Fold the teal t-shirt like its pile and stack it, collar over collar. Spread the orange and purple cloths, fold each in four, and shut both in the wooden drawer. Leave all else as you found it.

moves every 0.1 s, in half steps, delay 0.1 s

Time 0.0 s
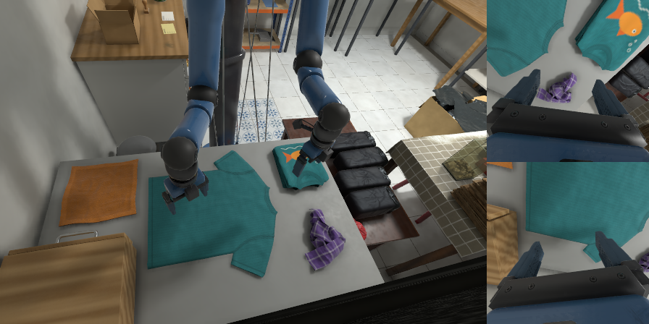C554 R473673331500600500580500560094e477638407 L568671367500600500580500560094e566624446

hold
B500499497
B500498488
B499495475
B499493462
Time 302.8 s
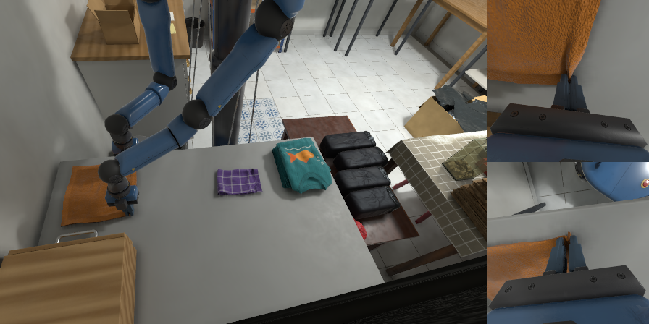C554 R400730401498600499596502527007e428676476 L412730344501599486598501518004e473647396

R491508500500500500497 L495506498
L497506499500500500497
hold
hold
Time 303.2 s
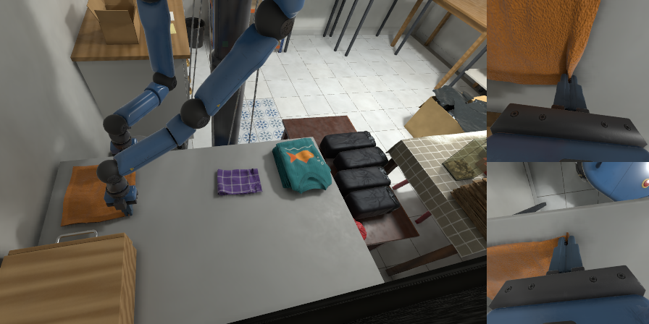C554 R399730400498600499596502527005e428676476 L412730344501599486598501518004e472646396

R501500502501500502500 L502500499500498500504
R504492503502500504506 L504492500499498503500
R508490503500500504500 L509490500495498504500
R512490503 L514488502495498504500
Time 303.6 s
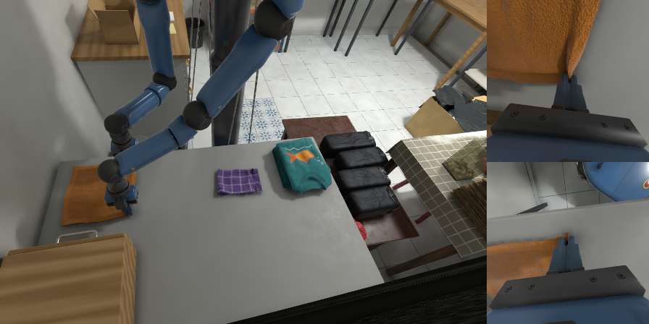C554 R399729401496600499596504527004e428676476 L412729344500599485598503519004e474648397

R522492505499502503500 L522492505497498504500
R530496508502502504500 L531496505
R542498509 L543500507499498503500
R553500510501500502500 L553500509497498504500
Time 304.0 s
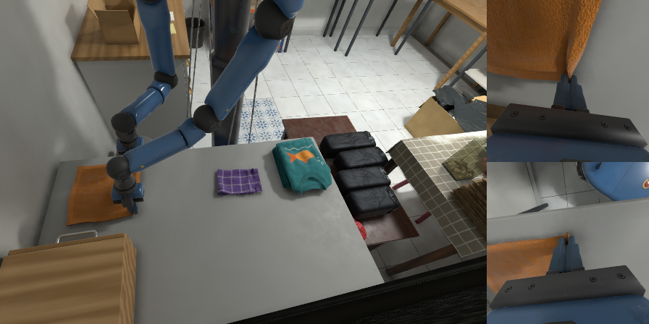C554 R404728402494600499596506526005e429676479 L418728345498599483598505520004e481655401

R563500512 L565500512497498504500
R570498514501502502500 L570500514
R576500515 L575500514499498503500
R576500515503500501500 L575500514
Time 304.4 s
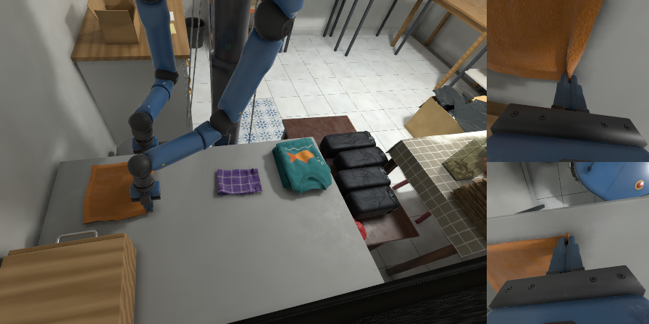C554 R419728404492600500596508526005e429675484 L432728348496598482597508521004e494665408

R573500515503500501500 L573502515499498503500
R570500514503502501500 L569500512
R566500513 L565500512
R562500511504502498500 L561500511
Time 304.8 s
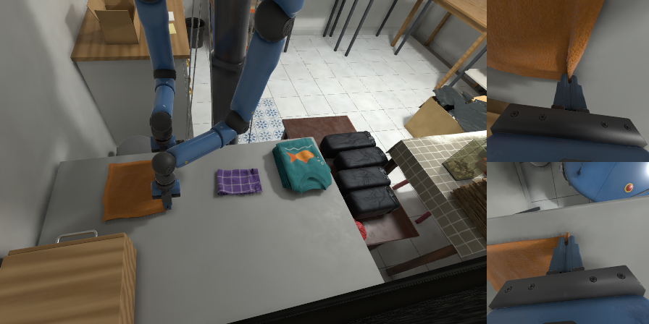C554 R435728408490600501596509525005e426675486 L448727351494598481597510522004e508672416

R561500511505502496500 L561502511499500498500
R561500511505500496500 L561502511
R561500511505500497500 L561500511499498498500
R561500511505502497500 L561500509499498498500
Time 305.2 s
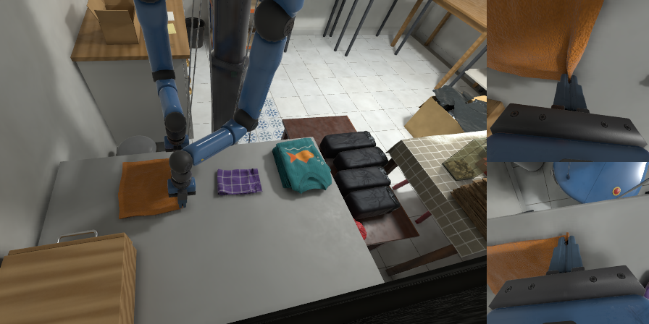C554 R448728410492600504597507525005e425675483 L462728354495598481597509522004e517674423

R561500511505502497500 L560500510501500497500
R561500511 L561500511501500497500
R561498511503500496500 L561500511
R556498511505502496500 L556500511
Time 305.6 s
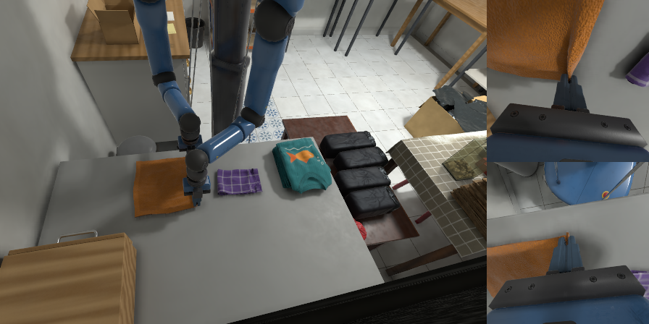C554 R462728413493599507597505524005e427676479 L475728356497598482597508522004e524675430

R535500508 L534500506499500498500
R512500503502500499500 L512500501
hold
hold
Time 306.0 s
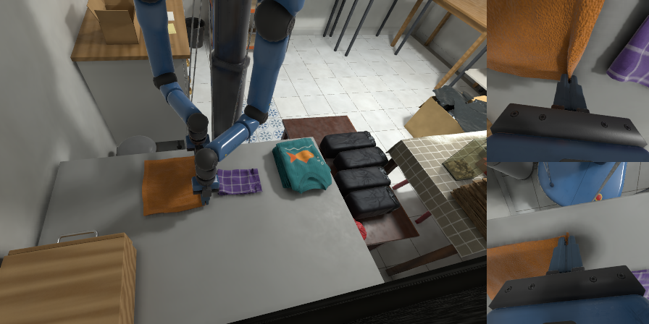C554 R468728414494599509597503524005e428676476 L481728357497598481597507522004e527676434

R496496500 L497496499499498498500
R493490499498500501500 L495490498498498496500
R488486499497500499500 L488484497500500496500
R483482497 L483480497499500494500
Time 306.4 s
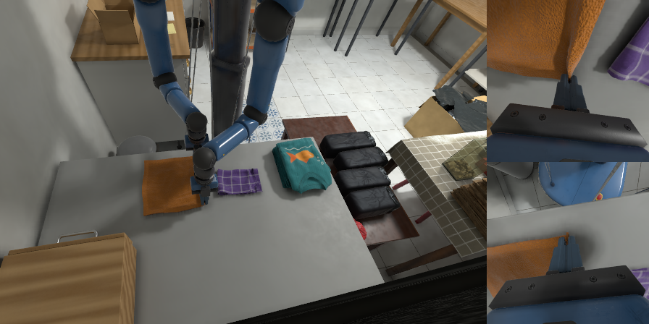C554 R467726414494600508597503524005e428676476 L480726357499598481597505523004e527676434

R475474494498500496500 L478474495499500494500
R468468493497500493500 L470470492501498493500
R461466492498500490500 L462468489502498490500
R456468490498500490500 L456468490502500490500
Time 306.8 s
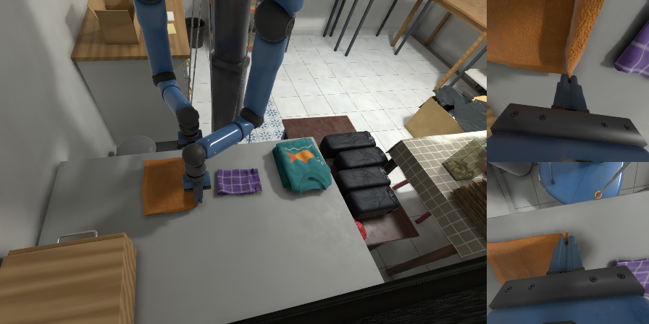C554 R461720413499600506597499524005e426676479 L475720356505598481597500524004e523675429

R453476489498502490500 L451474490503500492500
R449484491496502491500 L450482488503498492500
R448488489496500491500 L448488487502498490500
R446492488496500491500 L446492488502500490500
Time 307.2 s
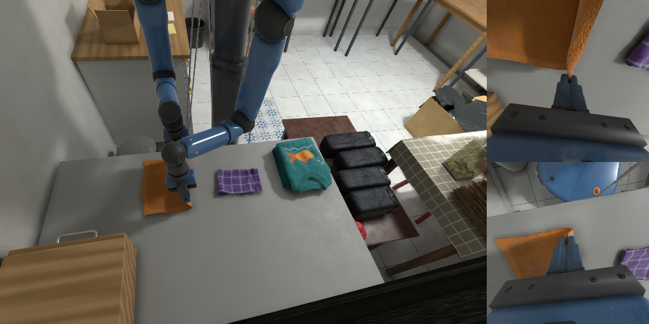C554 R450715410507600504597492523005e426675483 L464715353512598483597493524004e513673420

R443502487498500490500 L443500487502500490500
R440512486498500490500 L440510486502498490500
R440520486497500488500 L440518486502498490500
R444524489499500487500 L445524486502500490500
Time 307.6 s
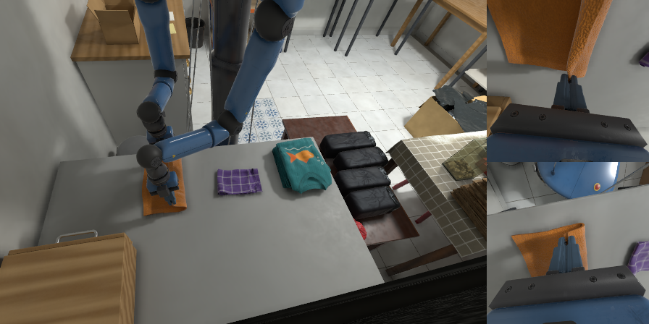C554 R437717407516599501596485524005e428675484 L451716350520597485596484525004e501669412

R448524489501500488500 L450524488502500490500
R455522488501500488500 L453522489501498493500
R458522491501500488500 L457522489501500493500
R461524492501502488500 L461522492503500492500
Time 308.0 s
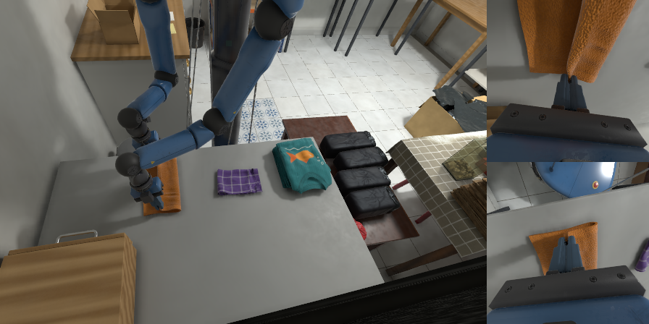C554 R426722404525597502594475524005e429676481 L440722347527595487594477525004e489661404

R465524492500500487500 L464524493503500492500
R471522494500500487500 L470522492501500493500
R480514496501500493500 L483514497500500496500
L496504500
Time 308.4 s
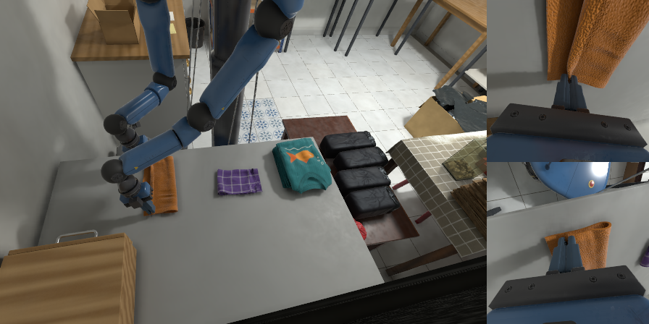C554 R419727402535594502591466523005e428676476 L433727345532594488593471525004e477651398

hold
hold
hold
hold
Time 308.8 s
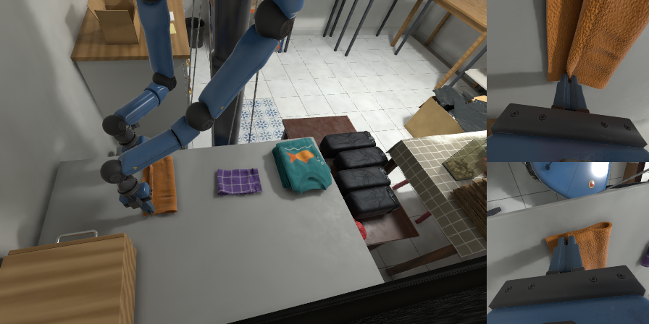C554 R419727402534594502591466523005e428676475 L433727346532594488593471525004e476650397

hold
L502500499
hold
hold
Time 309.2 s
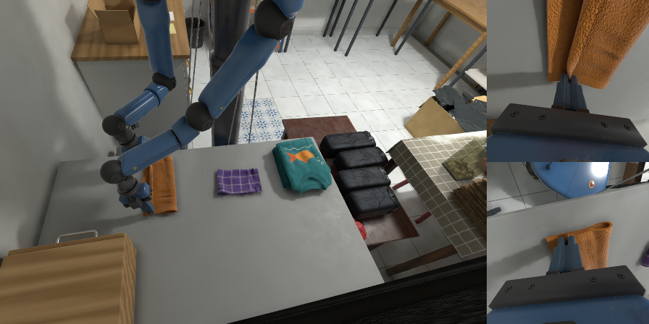C554 R419727402534594503591466523005e428676475 L432727345532594488593471525004e476650397

hold
hold
R498500501502500499511 L497500499499500498512
R496500500500500500500 L496500500500500500500
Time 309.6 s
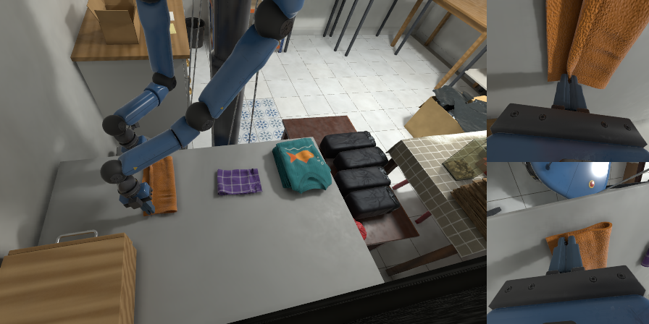C554 R419727402534594503591466523005e428676475 L433727345532594488592471525004e476650397

R493500499498500505500 L493498499498500505500
R493500499499500512500 L493500499498500510500
R493500499497500512500 L493500499497500512500
R492500497495500513500 L493500499498502514500
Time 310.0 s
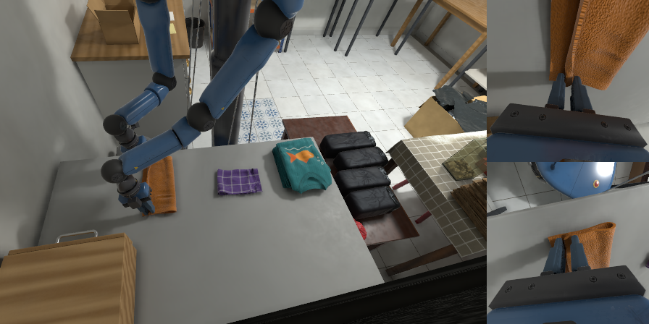C554 R417727402529596502593471523016e428676476 L431727345528595487594476525016e477651398

R488500497495502518500 L489502496496502515500
R482502495495502522500 L484502494495502518500
R480502496496500524500 L479502497495502518500
R478502495496500524500 L478502495497502517500
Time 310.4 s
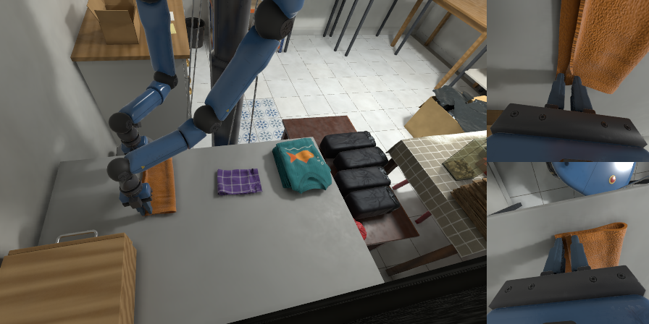C554 R414728401515599498596486523016e429676478 L428727344516597484596489524016e481656400

R476500496495500518500 L476502496497502512500
R478500495498500510500 L475498494497500508500
R478500495499500507500 L476498496499500507500
R480498494498500505503 L482498495499502507503
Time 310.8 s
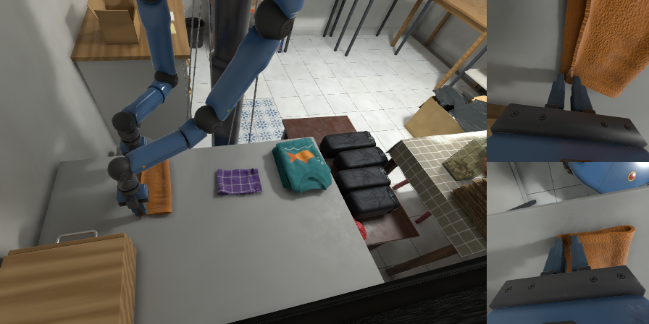C554 R409728400504600496597497524016e429676480 L423727343507598482597497524016e482656401

R487490495499494503500 L492490497501508502500
R495478494499486503504 L502480499504514498504
R498468492500482500500 L506468499504518498500
R500462491500482500500 L509462500504518498500
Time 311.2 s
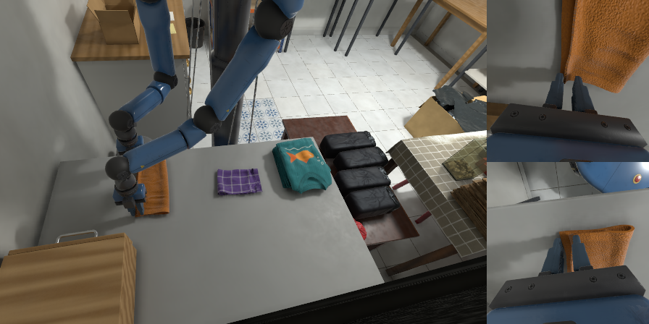C554 R407725399502600495595500530020e428676478 L421724343505598483599498516020e482656400

R499464489500482500500 L509466500504518498500
R501470484500480500506 L511472499504520498506
R505480478501474497500 L516480501504526498500
R509488472501468497504 L521488503504532498503
